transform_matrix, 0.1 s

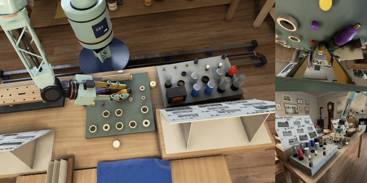R 682 -253 45, 36 74 -57, -90 44 0, 44. Base. Camera 1109 -458 880, -39 27 -88, 68 73 -8
matrix: -0.253 -0.897 0.363 0.682 -0.512 0.442 0.736 -0.253 -0.821 0.001 -0.571 0.045; gripper: 0.044
base: 0.000 0.000 0.000

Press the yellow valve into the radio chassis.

matrix: -0.255 -0.896 0.363 0.681 -0.515 0.444 0.734 -0.253 -0.818 0.000 -0.575 0.044
